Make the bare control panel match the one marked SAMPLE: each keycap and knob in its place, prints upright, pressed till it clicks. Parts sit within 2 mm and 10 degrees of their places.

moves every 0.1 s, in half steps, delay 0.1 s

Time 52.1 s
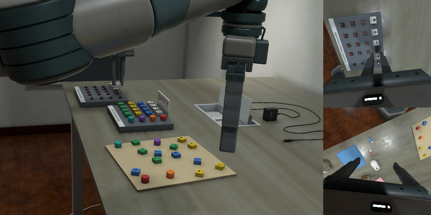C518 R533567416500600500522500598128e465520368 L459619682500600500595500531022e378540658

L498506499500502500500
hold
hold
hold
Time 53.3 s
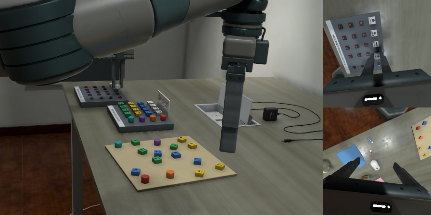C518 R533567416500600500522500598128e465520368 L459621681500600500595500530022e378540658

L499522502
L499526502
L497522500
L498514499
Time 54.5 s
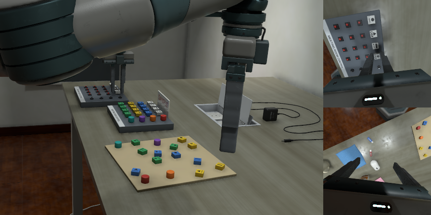C518 R533567416500600500522500598128e465520368 L459626682500600500595500530029e379541658

L498470499
L498470499
L500480497
hold
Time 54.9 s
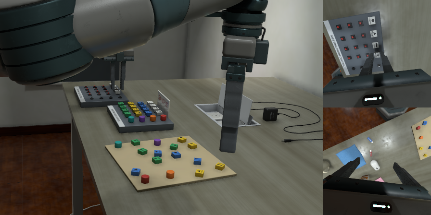C518 R533567416500600500522500598128e465520368 L459622682500600500595500530029e378541658

hold
hold
L497496498500500500481
hold
hold
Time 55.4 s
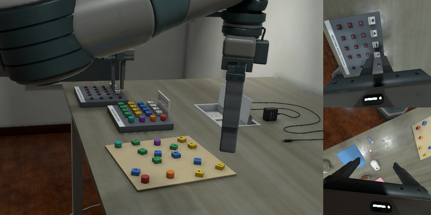C518 R533567416500600500522500598128e465520368 L459622682500600500595500530009e378541658

hold
L500500497
L500508497
L498514499
L498516499
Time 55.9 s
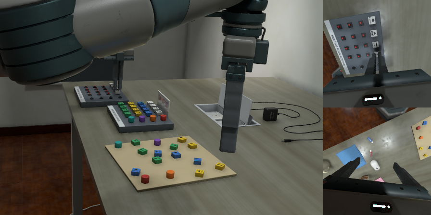C518 R533567416500600500522500598128e465520368 L459623682500600500595500530009e378541658

L498516499
L498518499
L498520499
L498520499500500500500
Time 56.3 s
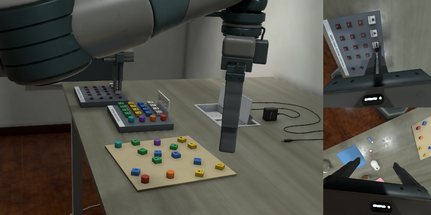C518 R532567416500600500522500598128e465519368 L459624682500600500595500530009e379541658

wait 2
L498518499
hold
L498514499
L500500497
L502482491
L512468464500492500500
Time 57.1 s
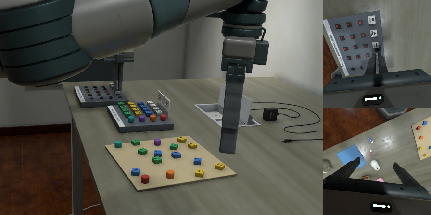C518 R533567416500600500522500598128e465520368 L459624682500600500595500530009e379541658

L524456433500480500525
L536458400500468500500
L546464377500458500500
L555474359500452500500
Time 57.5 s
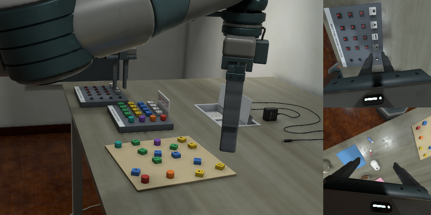C518 R533567416500600500522500598128e465519368 L464618670500600500591500542034e381540658

L559480350498450499500
L561484344498448499500e574490487
L560486341498448499500e586488484
L560490338498448499500e598486478
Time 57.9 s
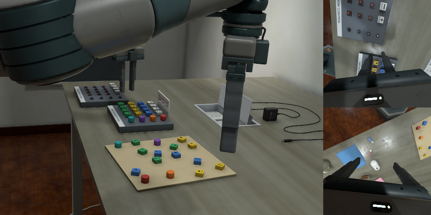C518 R533567416500600500522500598128e465519368 L474615646500600501575499566034e391539656

L560492338498448499500e603488475
L562492339497448500500e615488466
L561494341497448500500e621488458
L561496341497448500500
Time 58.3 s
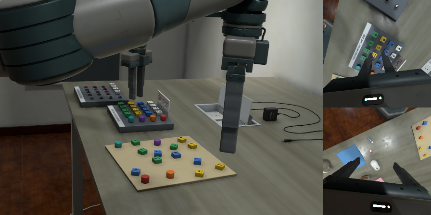C518 R533567416500600500522500598128e465520368 L485614619500600501552499586034e409536652

L561498341500448500500
L562500339500448500500
L560502338498448499500
L562504339498448499500e627496412
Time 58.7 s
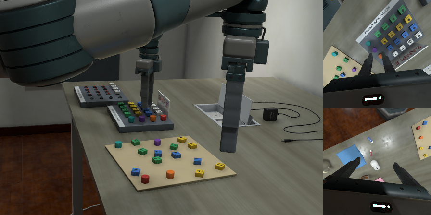C518 R533567416500600500522500598128e465520368 L495614592500600501524499597034e431536641

L561506341498448499500e624500403
L561508341498448499500e618500394
Re504502505 L559512342498448499500e613508387
L557516348498448499500e604512383
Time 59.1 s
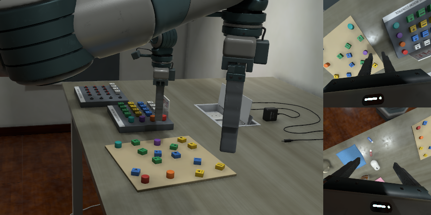C518 R533567416500600500522500598128e465520368 L506616566499600501494499600034e451536624

L555516354500450497500e591512383
L547526373500454497500
L538532394500460497500
L527532430498470499500
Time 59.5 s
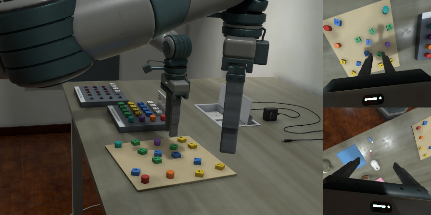C518 R533567416500600500522500598128e465520368 L515620542500600501466499594034e464538606

L512534464498480499500
L504526488498488499500
L500518497
hold
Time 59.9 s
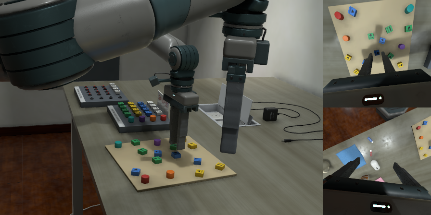C518 R533567416500600500522500598128e465520368 L518625535500600501455499589034e467541601

L499502502
L499500502
hold
hold
hold
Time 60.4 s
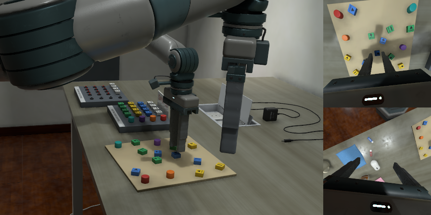C518 R533567416500600500522500598128e465520368 L518626535500600500454500589034e467542601

hold
L498500503
L496500505
hold
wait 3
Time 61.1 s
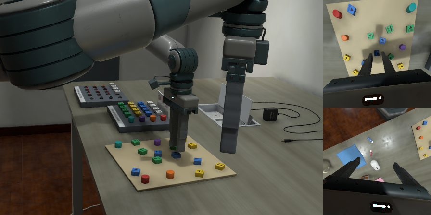C518 R533567416500600500522500598128e465520368 L518626536500600500454500589034e467542602

L497510500500504500500
L496522499500508500500
L496530499
L497530500
L499522502
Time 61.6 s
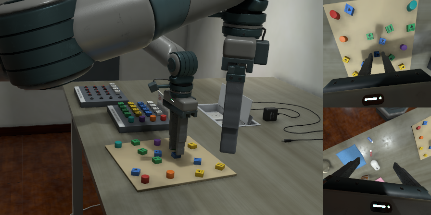C518 R533567416500600500522500598128e465520368 L518630536500600500457500590034e467544602

L499512502
hold
L497502500500500500466
hold
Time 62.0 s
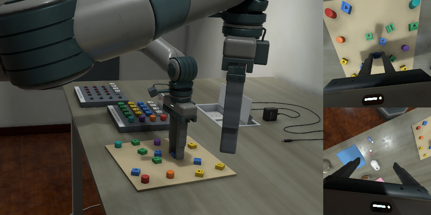C518 R533567416500600500522500598128e465520368 L518632536500600500458500591034e467545601

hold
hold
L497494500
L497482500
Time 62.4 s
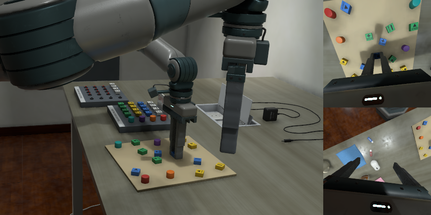C518 R533567416500600500522500598128e465520368 L518632536500600500458499591021e467545601

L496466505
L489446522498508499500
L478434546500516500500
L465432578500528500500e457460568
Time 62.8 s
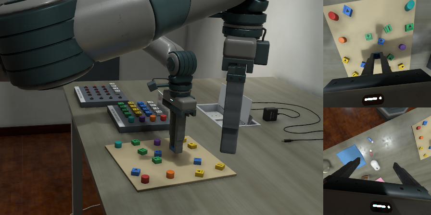C518 R533567416500600500522500598128e465520368 L516625539500600500461500592022e465542605

L450440608500536500500e440466588
L440448632500540500500e419470607
L431456648502542501500e404482613
L426464657500542503500e392488612
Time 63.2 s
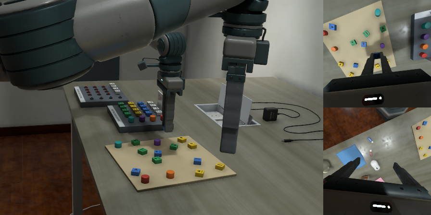C518 R533567416500600500522500598128e465520368 L507616559501600500482500598022e452536623

L427470660500542503500e384492606
L425476661500542503500e377494598
L424480660502542501500
L424484660502544501500
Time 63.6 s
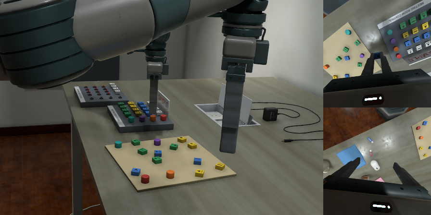C518 R533567416500600500522500598128e465520368 L495612586500600500507500600022e431535641

L424486660502544501500
L426488661502544501500
L426490661502542501500
L425492661502542501500
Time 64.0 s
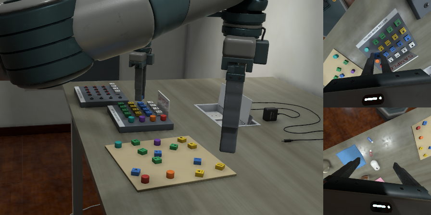C518 R533567416500600500522500598128e465520368 L483610613500600500532500595022e407537652

L425494661502542501500
L424496660503544500500
L424498660501544498500
L424500660503544500500
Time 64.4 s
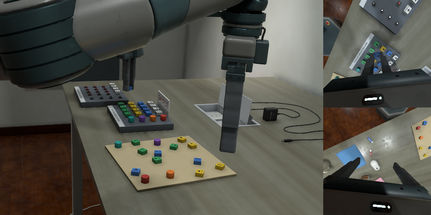C518 R533567416500600500522500598128e465520369 L471609640500600499554500584022e387540657

L425500661502542501500
L425502661502542501500
L425504661503544500500
L424508660503544500500
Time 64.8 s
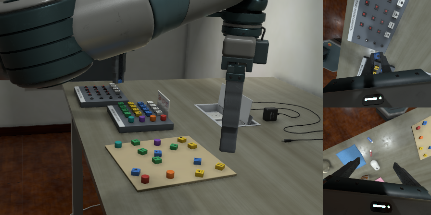C518 R533567416500600500522500598128e465520369 L458610667500600499573501568022e374542658

L425510659503544500500
L428514651503544500500
L434518640503542500500
L444524623503538500500
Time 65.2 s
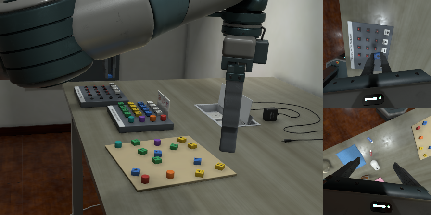C518 R533567416500600500522500598128e465520369 L446613693500600499588501547022e369542658

L454528603503534500500
L470532567503526500500
L484534535503518500500
L496526512503510500500
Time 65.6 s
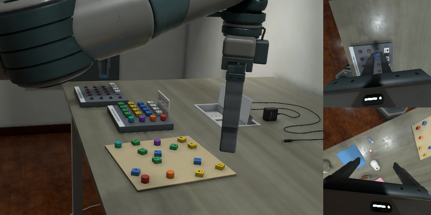C518 R533567417500600500522500598128e465520369 L440618707500600499595500532022e371543658

L499516502
L498506499
hold
hold
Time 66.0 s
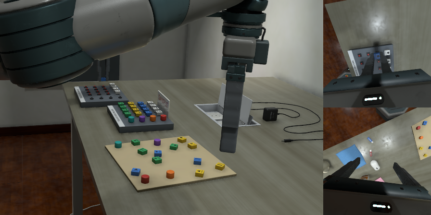C518 R533567416500600500522500598128e465520369 L440621708500600500595500530022e371543658

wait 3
L501496496
hold
L499496494
hold
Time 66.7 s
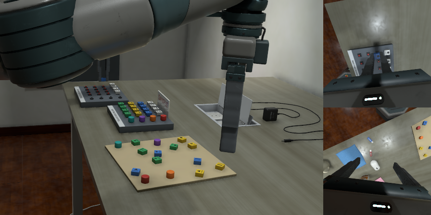C518 R533567416500600500522500598128e465520369 L440621707500600500595500530022e371543658

hold
hold
Re502492501 L500510500e510488500
L502522501500502500500
L502528501
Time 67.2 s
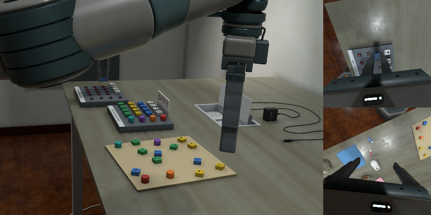C518 R533567416500600500522500598128e465519368 L440621707500600500595500530022e372542658

L500526500
L498514499501500498500
L498506499
hold
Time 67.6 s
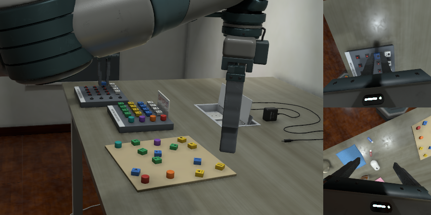C518 R533567416500600500522500598128e465519368 L441626707500600500595500530022e373542658

L500498497500500500510
L500498497500500500507
hold
hold
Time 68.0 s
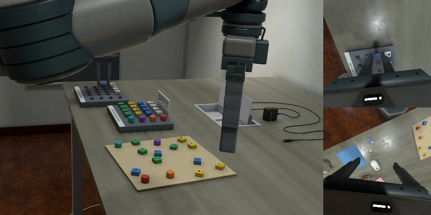C518 R533567416500600500522500598128e465519368 L441626707500600500595500530028e373542658

L497494498
L497482498
L498470499
L498470499
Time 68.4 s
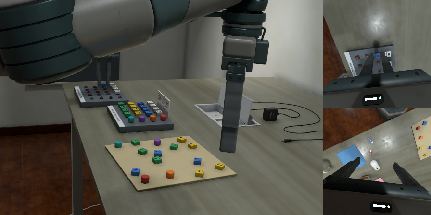C518 R533567416500600500522500598128e465519368 L440625707500600500596500530029e372542658

hold
L497490498
hold
hold
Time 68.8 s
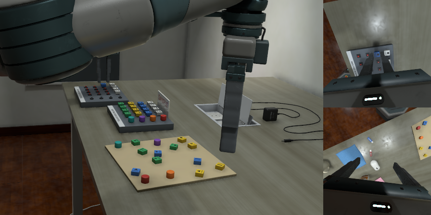C518 R533567416500600500522500598128e465519368 L441622707500600500595500530029e372541658

L500496497500500500481
hold
hold
L498498499
